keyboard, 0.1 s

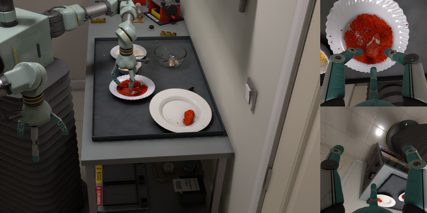R -348 879 1016, 0 100 0, -6 0 100, 142, tips 0 -82 147, 71 41 147, -71 41 147. L -117 1039 1616, 0 100 0, 49 0 -87, 58, tips 0 37 147, 32 -19 147, -32 -19 146. Base. Camera 1108, 2 59 81, 100 -3 0

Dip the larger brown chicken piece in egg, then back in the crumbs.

L> d3 f4 w2 e8 x1
